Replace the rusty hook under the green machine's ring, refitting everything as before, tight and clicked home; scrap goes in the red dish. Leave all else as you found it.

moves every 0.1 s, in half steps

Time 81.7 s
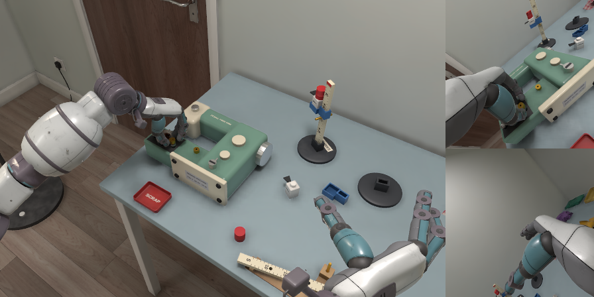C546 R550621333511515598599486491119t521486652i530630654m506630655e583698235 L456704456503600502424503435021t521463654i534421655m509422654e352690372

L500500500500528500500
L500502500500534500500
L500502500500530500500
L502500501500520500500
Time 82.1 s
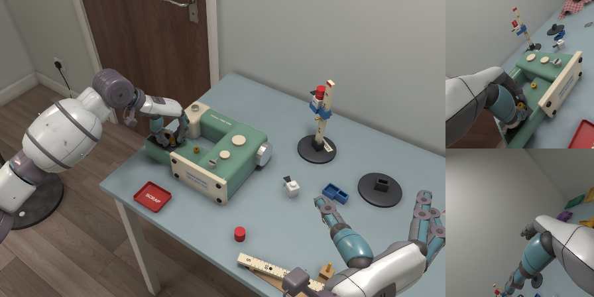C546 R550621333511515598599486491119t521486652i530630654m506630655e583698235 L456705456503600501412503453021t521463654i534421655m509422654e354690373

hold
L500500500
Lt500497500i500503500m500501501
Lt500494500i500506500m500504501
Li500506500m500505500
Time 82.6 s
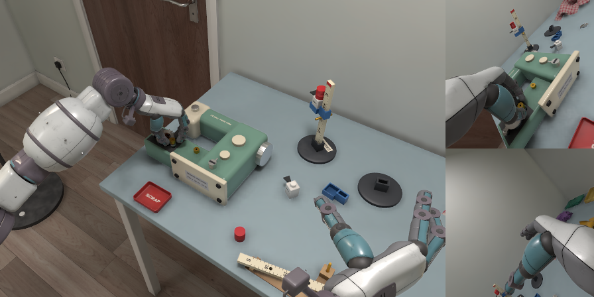C546 R550621333511515598599486491119t521486652i530630654m506630655e583698235 L457705456503600501411503455017t521460654i534424655m509423655e354690373

Lt500499500i500506500m500506500
Li500506500m500506500
Li500506500m500505500
Li500501499m500506499
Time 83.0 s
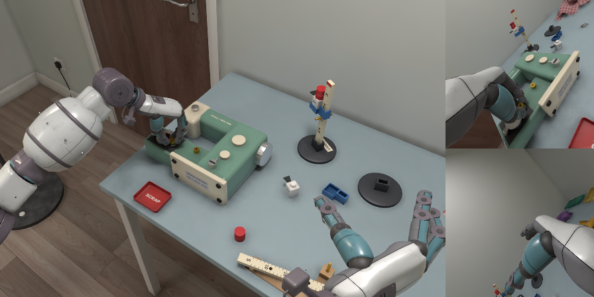C546 R550621333511515598599486491119t521486652i530630654m506630655e583698235 L457705456503600501411503455010t521460654i534430655m509429655e354690373

Lt501492498i499504498m500502498
Lt502482495i498507497m500505497
Lt502479494i498509497m499507496
Lt502481494i498509497
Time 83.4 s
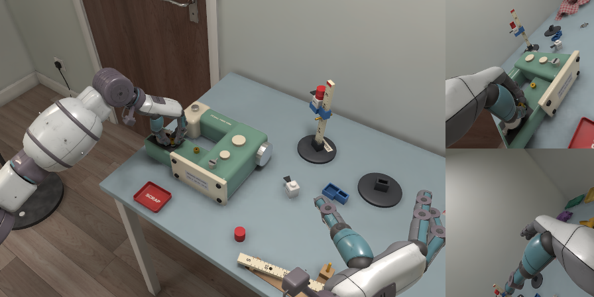C546 R550621333511515598599486491119t521486652i530630654m506630655e583698235 L456705456503600501411503455007t521458653i534431655m509430654e354690373

Li498510496
Lt503480493i498511496m500509496
Lt503477492i497512495m500510495
Lt503475491i497513495
Lm499510495
hold
L500498500500498500500e496494499
L500498500500486500500e491494498
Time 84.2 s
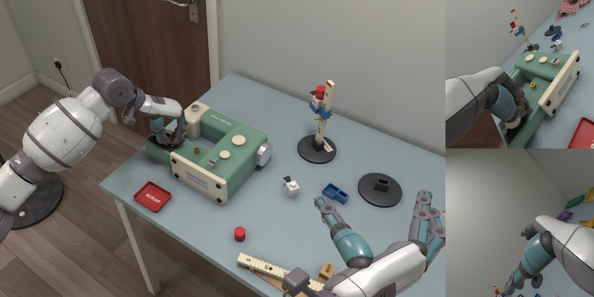C546 R550621333511515598599486491119t521486652i530630654m506630655e583698235 L456705455503600501412503453005t520457653i535432654m509431654e354690373

L502498501500472500500
L502500501500460500500
L500500500500452500500
L500498500500450500500
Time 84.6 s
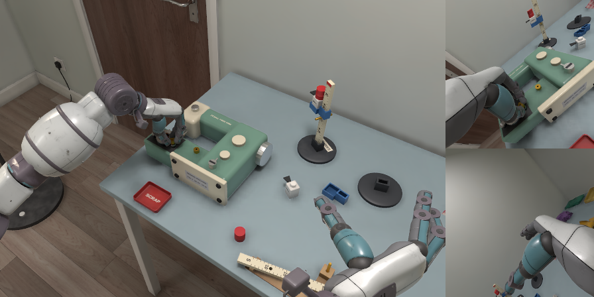C546 R550621333511515598599486491119t521486652i530630654m506630655e583698235 L456705455502600501429503430005t519457653i534433654m509430654e352690372

L502498501502452501500t506475491
L502496501502460501500
L499494502500470500500
L499492502500484500500t509476491i497510496m499512494
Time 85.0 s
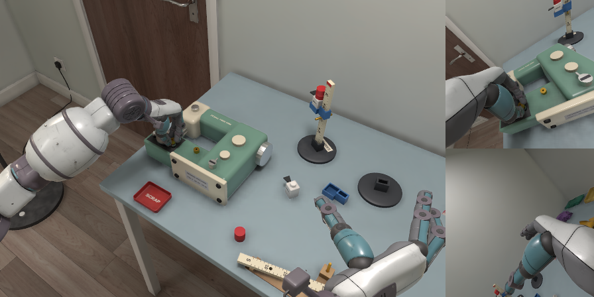C546 R551621333511515598599486491119t521486652i530630654m506630655e583698235 L457704455502600502448503415004t517456653i534434654m509430654e352691372

hold
L499494502
Lt502484494i498508497m500507497
Lt502488496i498508497m500503499
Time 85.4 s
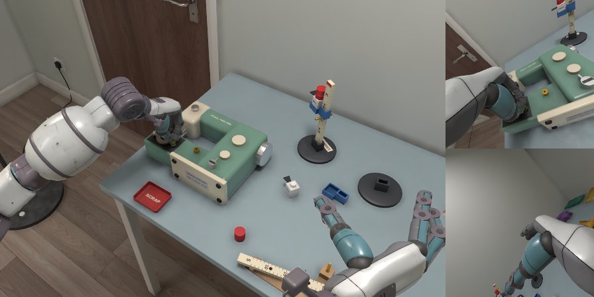C546 R550621333511515598599486491119t521486652i530630654m506630655e583698235 L456703456502600502450503413000t522447650i533436653m508438651e352690372

Lt500509503i500496501m501495503
Lt500508503i501493501m501491503
Lt500511503i500489501m501488503
Lt499515502i500487501m501487501
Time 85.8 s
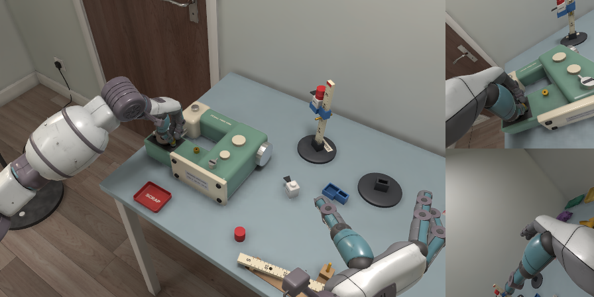C546 R550621333511515598599486491119t521486652i530630654m506630655e583698235 L456703456502600503450503413004t522452652i534428654m509427654e353690372

Lt500517502
Lt500514501
Lt500503500i500499500
Lt500497500
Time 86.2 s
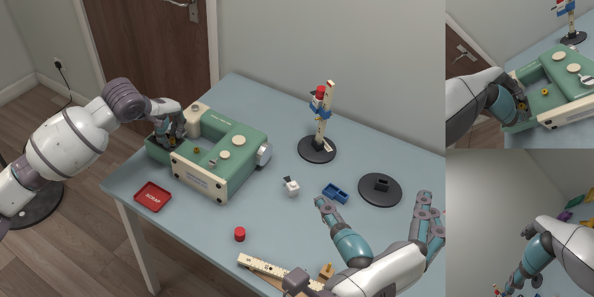C546 R550621333511515598599486491119t521486652i530630654m506630655e583698235 L456703456502600502450503413026t521468654i534421655m509421654e352690372

hold
hold
L500500500500506500500e494492501
L500500500500512500500
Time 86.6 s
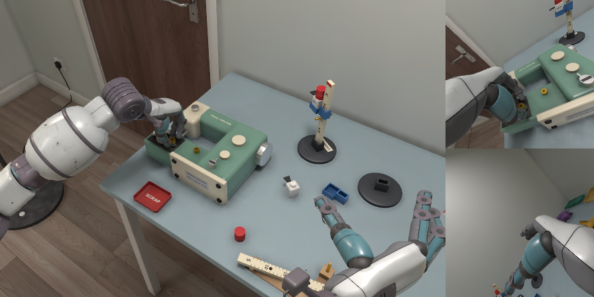C546 R550621333511515598599486491119t521486652i530630654m506630655e583698235 L456704456502600502449503414022t522464654i534421655m509421654e352690372

L500500500500520500500
L500502500500528500500
L499504502500532500500
L500502503501532498500
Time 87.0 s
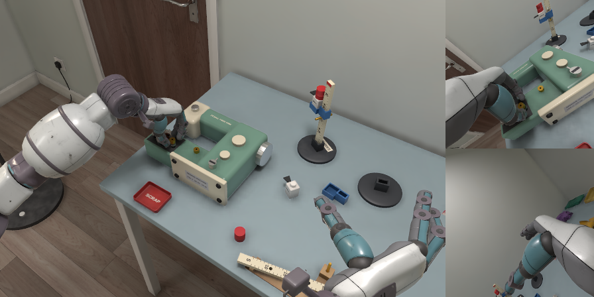C546 R550621333511515598599486491119t521486652i530630654m506630655e583698235 L456704456502600502432503427022t522464654i534421655m509421654e351689372

L500502500500524497500
L500502500498516499500
L500502500
hold
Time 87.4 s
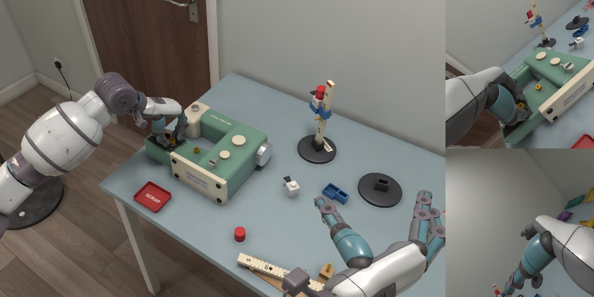C546 R550621333511515598599486491119t521486652i530630654m506630655e583698235 L456704456502600502425503434022t522464654i534421655m509421654e351690372

L501500498500500500500
hold
L500500500
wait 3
L494500521
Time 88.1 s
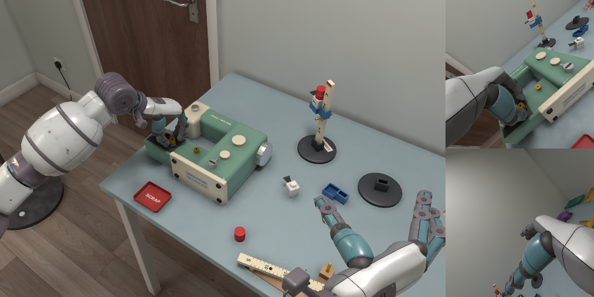C546 R550621333511515598599486491119t521486652i530630654m506630655e583698235 L457704456502600502425503434022t522464654i534421655m509421654e352690372

L494500534
L519500505
L542502459
L521500443
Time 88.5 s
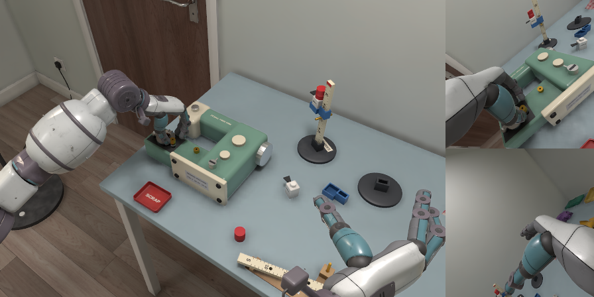C546 R550621333511515598599486491119t521486652i530630654m506630655e583698235 L458704458502600501425503434026t518467654i534421655m509421654e354690373

L485500458t503495499e457496487
L448500505t501498499
L443502544
L474504556m499505499
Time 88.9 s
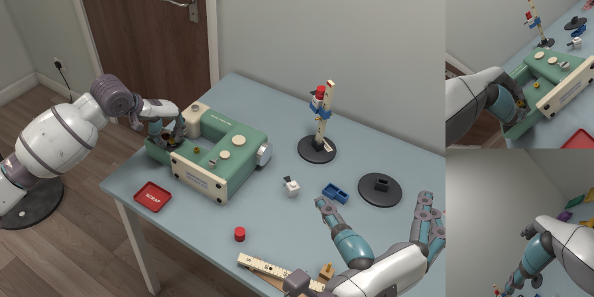C546 R550621333511515598599486491119t521486652i530630654m506630655e583698235 L453704455503600502425504434024t522463653i534418655m510419655e348689371

L517504541m499503500
L549504495
L555500459
L524498463t501499500
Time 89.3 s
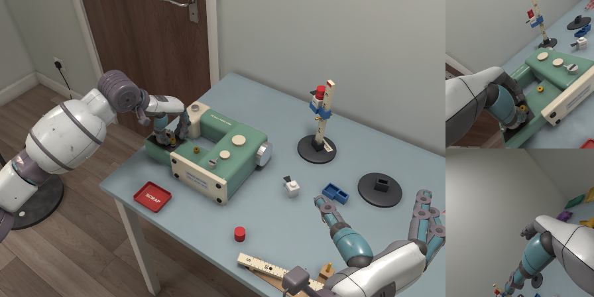C546 R550621333511515598599486491119t521486652i530630654m506630655e583698235 L458704458502600501425503434025t519467653i534421655m509421655e354690373

L489500491t502495500m500499500
L474502510500500500500t500499500
L481502508
L492500504
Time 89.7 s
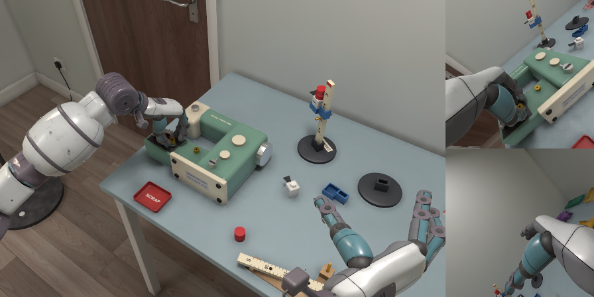C546 R550621333511515598599486491119t521486652i530630654m506630655e583698235 L457704455502600502425503434022t521463653i534421655m509421655e352690372

hold
hold
hold
hold
L500500500500514500500
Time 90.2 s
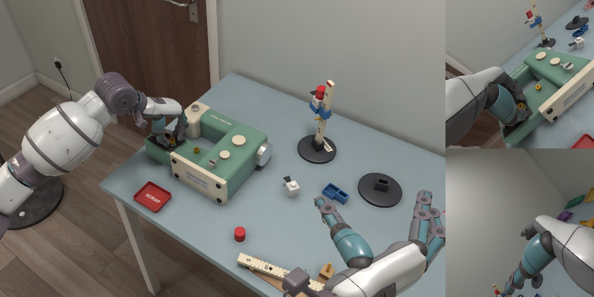C546 R550621333511515598599486491119t521486652i530630654m506630655e583698235 L457704456502600502425503434022t521463653i534421655m509421655e352690372

L500500500500528500500
L500502500500534500500
L500502500500532500500e508494503
L500502500500520500500
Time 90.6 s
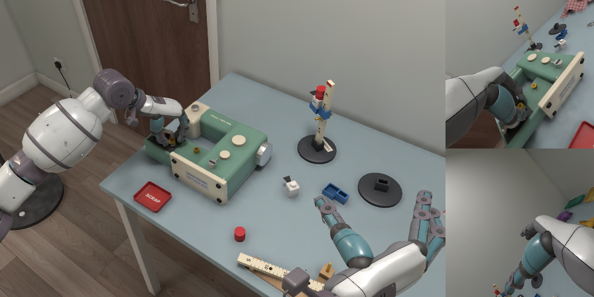C546 R550621333511515598599486491119t521486652i530630654m506630655e583698235 L457705455502600501414503450022t521463653i534421655m509421655e354690373

hold
hold
L500500500t500498500i500502500m500502500
Lt500495500i500505500m500505500
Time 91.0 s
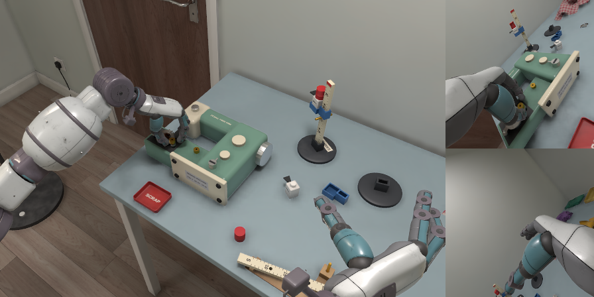C546 R550621333511515598599486491119t521486652i530630654m506630655e583698235 L457705455502600501411503455021t521463653i534421655m509421655e354689373

Li500505500m500505500
Lt500495500i500505500m500505500
Lt500501500i500506500m500505500
Li500505500m500505500
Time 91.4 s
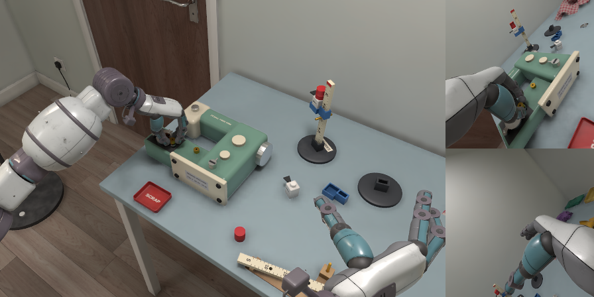C546 R550621333511515598599486491119t521486652i530630654m506630655e583698235 L457705455502600501411503455011t521460654i534429655m509428655e354689373

Li500506500m500503500
Lm500500499
Lt501489497i499504498m500504497
Lt502480494i498507496m500508496
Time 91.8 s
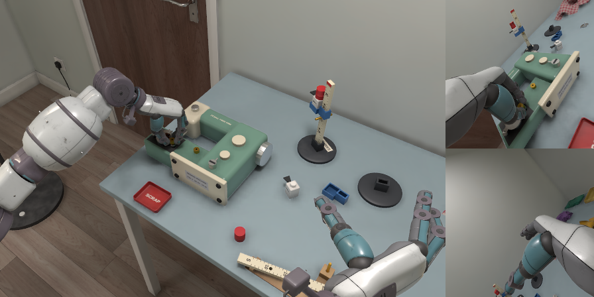C546 R550621333511515598599486491119t521486652i530630654m506630655e583698235 L457705455502600501411503455008t521459653i534432655m509430654e354689373

hold
Lm499508497
Lt502484495
Lm499509496
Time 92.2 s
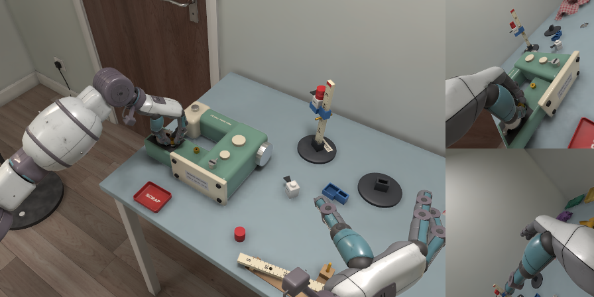C546 R550621333511515598599486491119t521486652i530630654m506630655e583698235 L457705455502600501411503455006t521458653i534432654m509430654e354689373

hold
hold
L500500500500486500500
L500500500500472500500
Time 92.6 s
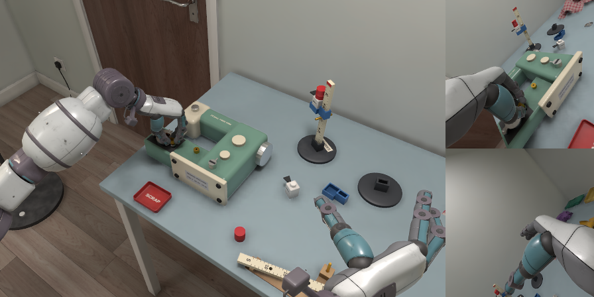C546 R550621333511515598599486491119t521486652i530630654m506630655e583698235 L457705456502600501414503449006t522458653i534432654m509430654e353689373

L500500500500460500500
L500500500500452500500t502482494i498508497m499509496
L500500500500450500500t502479493i498509496m499510495
L500498500500452500500t502477492i498511496m499512495
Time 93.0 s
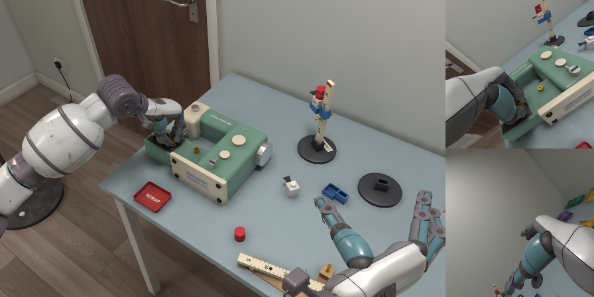C546 R550621333511515598599486491119t521486652i530630654m506630655e583698235 L457705456502600502433503426006t522457653i534432654m508430654e351690372

L500498500502462501500
L500496500502472501500
L500494500500484500500i497510496
L500494500
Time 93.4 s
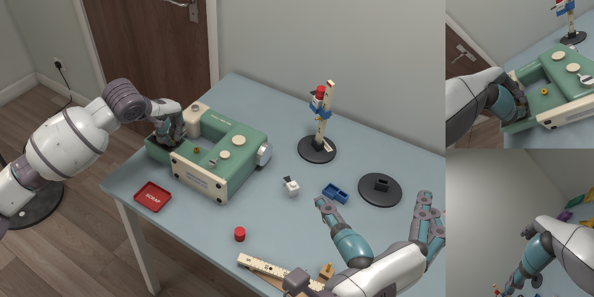C546 R551621333511515598599486491119t521486652i530630654m506630655e583698235 L456704456502600502451503413005t522457653i534433654m508430655e352690372

Lt501484495i498507498m500509496
L500498500t501486496i498506498
Lt502487496i498507498m500508496
Lt503486495i498508497m499510495
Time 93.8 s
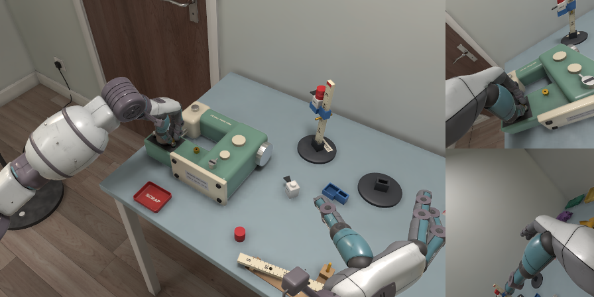C546 R550621333511515598599486491119t521486652i530630654m506630655e583698235 L456703456502600502451503413001t521453652i533433654m509429655e352690372

L502498497t503484494i498509496m499511494
L507488498500502500500t502487496i499507497m499510495
L514476495500504500500t502490497i499505498m500509495
L531478493500516500500t502492497m500508495
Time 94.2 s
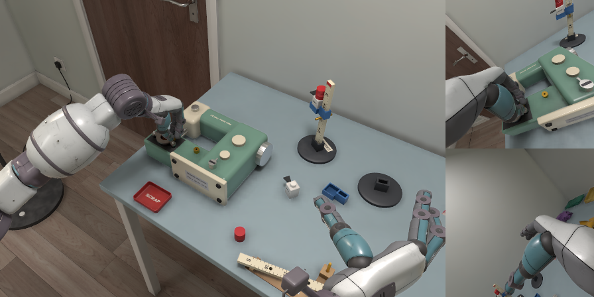C546 R550621333511515598599486491119t521486652i530630654m506630655e583698235 L458700455502600503449503414000t521452651i533434654m509429656e353689373

L546492493500526500500t502498499i499501499m500505496e528494509
L552510495500530500500t502497499
L548522494500526500500t502498499m500505497
L529538495500516500500i500501500
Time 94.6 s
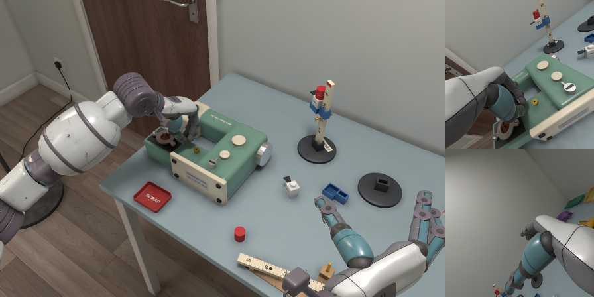C546 R551621333511515598599486491119t521486652i530630654m506630655e583698235 L468703454502600502433503426002t521454651i533434653m509429655e360689375

L510540497t501497499
L500532500
L497520500t501497500
Lt501501500i500497500m500501498
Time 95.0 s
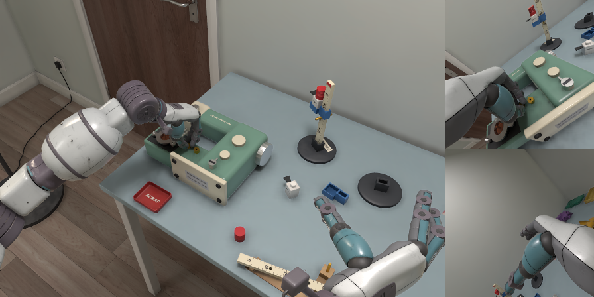C546 R550621333511515598599486491119t521486652i530630654m506630655e583698235 L468708454502600502432503427002t521454652i534434654m509429655e360692374

Lt500507501i501490501m500495499
Lt500511502i501488501m500491500
Li501487501m500491500
L500500500t500506501i499492501m500494501
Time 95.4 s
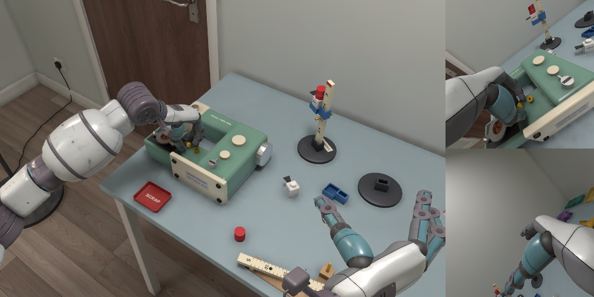C546 R550621333511515598599486491119t521486652i530630654m506630655e583698235 L468709454502600502432503426021t521463653i535422654m509421654e359692374

Li499497500
hold
hold
hold
L500484500
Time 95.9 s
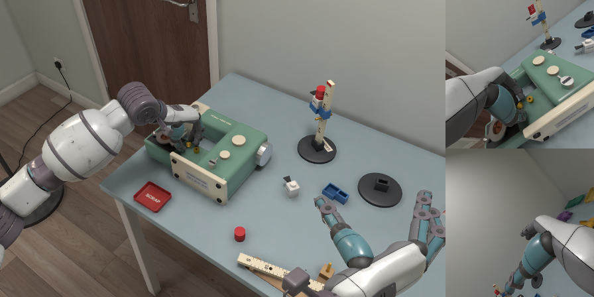C546 R550621333511515598599486491119t521486652i530630654m506630655e583698235 L468709454502600502432503426026t521465653i534419654m509418655e359692374

L496468502t500501500i500499500m500499500
L476458512501496498500t500505500i500495500m500496500
L450462525502492497500t500508500i500492500m500492500
L427474535502490497500t500510500i500490500m500490500e453482492
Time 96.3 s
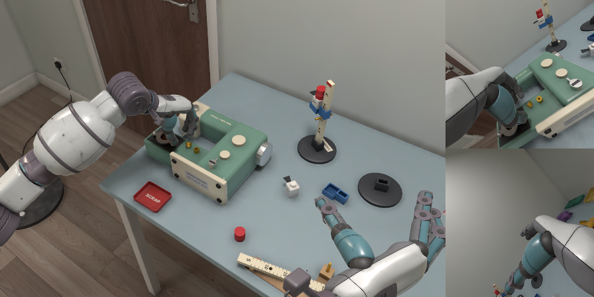C546 R551621333511515598599486491119t521486652i530630654m506630655e583698235 L464702456503600503434504425034t521469653i534415654m509414655e357689374

L422490538504488495500t500511500i500489500m500489500
L438500531504490498500t500511500i500489500m500489500
L461500521504494498500t500511500i500489500m500490500
L481500508
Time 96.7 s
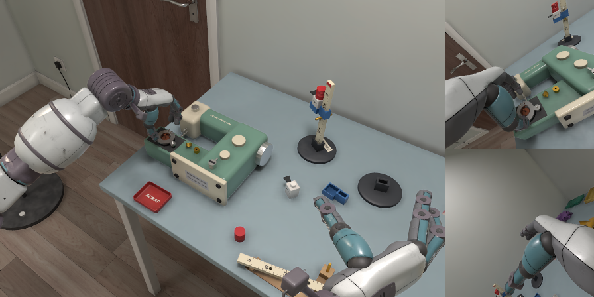C546 R550621333511515598599486491119t521486652i530630654m506630655e583698235 L450700463505600506440508421064t521484653i534399654m509399655e349688372

L493500502500498500500
hold
hold
hold
L500512500
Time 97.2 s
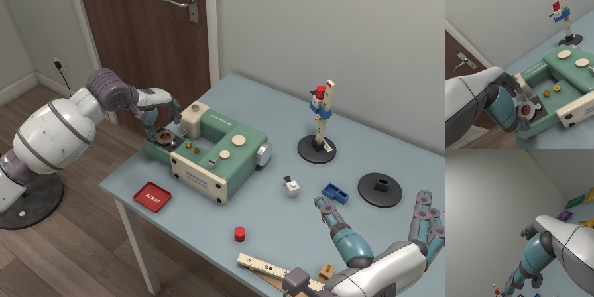C546 R550621333511515598599486491119t521486652i530630654m506630655e583698235 L450700463505600506440508420068t521486653i534397654m509398655e348688371

L500522500
L500530500
L500530500500498500500
L500528500
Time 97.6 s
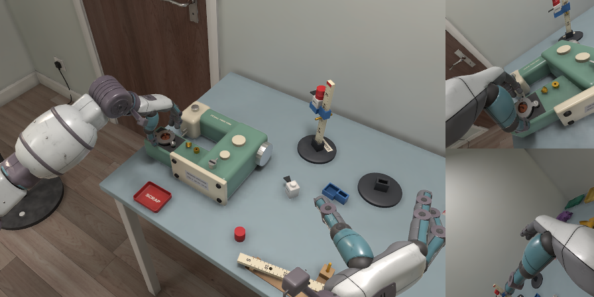C546 R550621333511515598599486491119t521486652i530630654m506630655e583698235 L450706463505600506441508420068t521486653i534397654m509398655e348690371

L500522500
hold
hold
hold
Lt500495500i500504500m500504500
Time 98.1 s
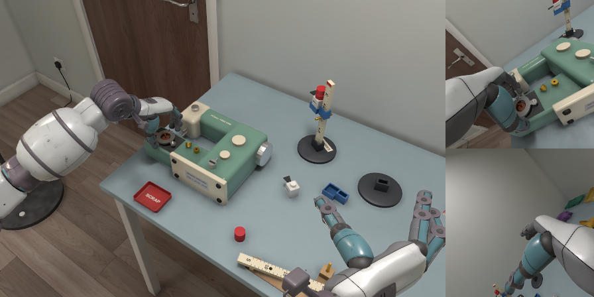C546 R550621333511515598599486491119t521486652i530630654m506630655e583698235 L450708463505600506441508420068t521486653i534397654m509398655e347691370

Lt500493500i500505500m500505500
Li500505500m500505500
Lt500496500i500505500m500506500
Lt500496500i500505500m500506500
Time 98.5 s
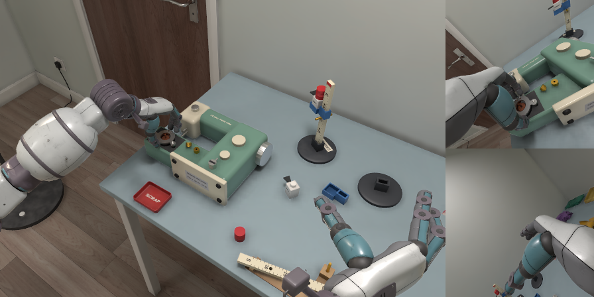C546 R550621333511515598599486491119t521486652i530630654m506630655e583698235 L450708463505600506441508420055t521480654i534404654m509405655e347691370

Li500505500m500506500
Lt500502500i500505500m500501500
Lt500499499i500500501m500501499
Lt501493499i500501500m500503499
Lt501486498i500503499m499506498
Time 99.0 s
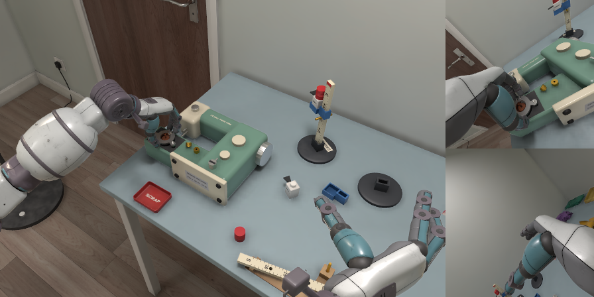C546 R550621333511515598599486491119t521486652i530630654m506630655e583698235 L450708463505600506441508420053t521480653i534406655m509407655e347691370

Lt501484498i499506498m499507498
Lt501486498i499506499
Lt501486498i499507499m500508498
hold
hold
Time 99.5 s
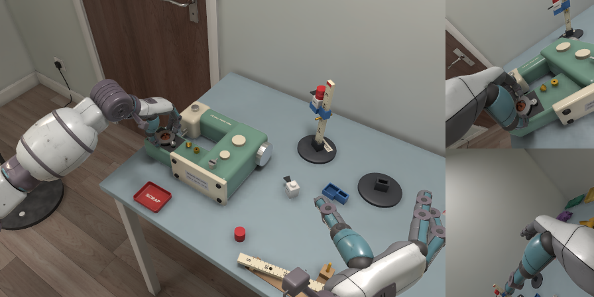C546 R550621333511515598599486491119t521486652i530630654m506630655e583698235 L450708463505600506441508420050t521478653i534407654m509408654e347691370

Lm500507499
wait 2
L500498500
L500496500
L500490500
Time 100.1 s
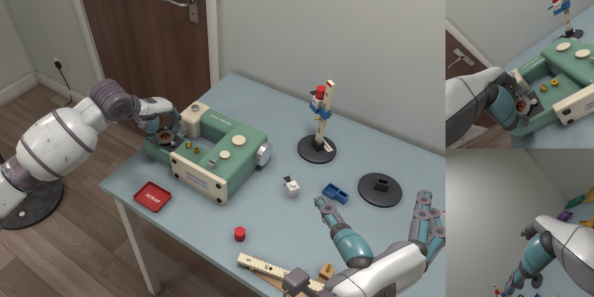C546 R550621333511515598599486491119t521486652i530630654m506630655e583698235 L450708463505600506441508420050t521478653i534407654m509408655e347691370

L500486500
L500482500
L500480500
L500472500
